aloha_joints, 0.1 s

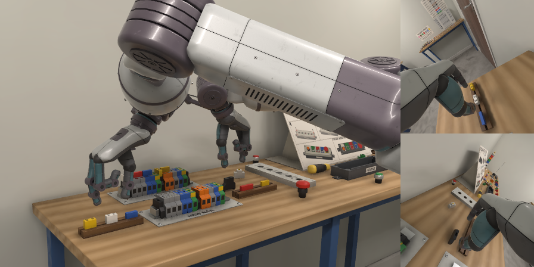R joints 133 -7 -100 58 76 -113 133, 846 147 101, 0 -3 -100, 27 -96 3, 36, tips 21 20 153, 21 97 154, 9 55 92. L joints -14 126 33 96 82 -92 133, 726 562 89, 0 2 -100, 20 -98 -2, 32, tips 22 -22 153, 21 -94 155, 9 -54 92. Torso joints 291. Camera -262 860 451, 86 -46 -20, -47 -88 2
[-0.238, 2.195, 0.577, 1.676, 1.433, -1.612, 2.324, 0.27, 0.022, -0.022, 0.153, 0.021, -0.094, 0.155, 0.009, -0.054, 0.092, 2.326, -0.119, -1.746, 1.006, 1.318, -1.975, 2.321, 0.30, 0.021, 0.020, 0.153, 0.021, 0.097, 0.154, 0.009, 0.055, 0.092, 0.291]

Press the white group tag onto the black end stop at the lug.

[-0.238, 2.199, 0.575, 1.676, 1.433, -1.616, 2.321, 0.27, 0.022, -0.021, 0.153, 0.021, -0.094, 0.155, 0.009, -0.054, 0.092, 2.308, -0.159, -1.748, 0.941, 1.318, -1.990, 2.358, 0.29, 0.021, 0.020, 0.153, 0.021, 0.097, 0.154, 0.009, 0.055, 0.092, 0.290]
